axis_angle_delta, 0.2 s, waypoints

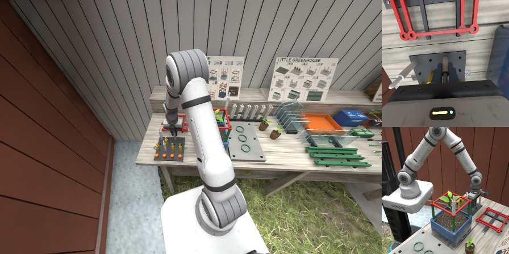R 544 64 69, -1 0 -100, -35 -94 0, 14. Base. Head -18 48. Camera -1 126 735, 64 -21 -74, -31 -95 0

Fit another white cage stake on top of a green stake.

position: 0.0 0.0 0.4; gripper: 0.0
head: 0.1 0.0
